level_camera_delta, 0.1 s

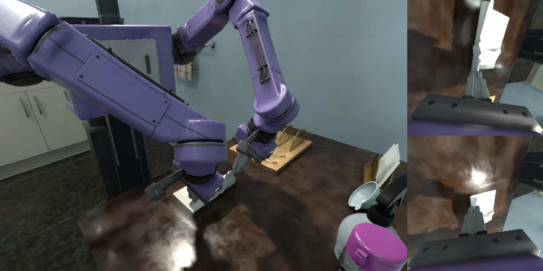R -23 339 368, -8 90 44, -71 -36 61, 2. L 96 339 477, -28 93 25, -62 -37 69, 2. Base. Camera 419, -1 45 89, 100 1 0

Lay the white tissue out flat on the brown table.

R523529476507498507499 L522529477507500507498 B500500500
